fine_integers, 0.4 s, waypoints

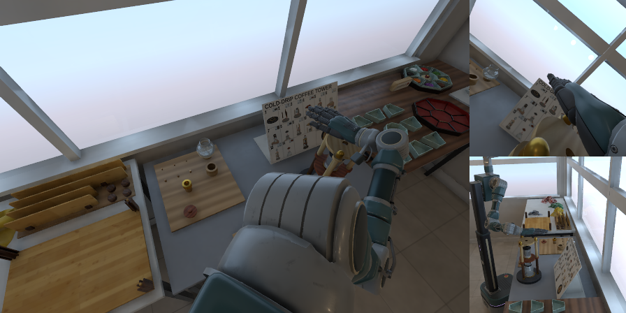R 57 -659 296, 44 -21 -88, 78 -40 48, 28, tips 56 104 74, 26 141 100, 4 153 102, -17 145 97, -40 123 85. Base. Head -61 53. Camera 84 -71 846, 29 -53 -80, -88 -48 0
5696,-65900,29621,22925,14143,3753,2809,5554,10404,7437,2622,14111,10006,439,15315,10204,-1721,14500,9747,-3987,12292,8496,0,0,0,-10703,9212

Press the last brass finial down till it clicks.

3152,-58843,29065,21195,16964,4546,2785,5491,10410,7403,2654,14397,9587,451,15259,10241,-1716,14512,9734,-3974,12268,8516,-6,0,-1,-10686,9211
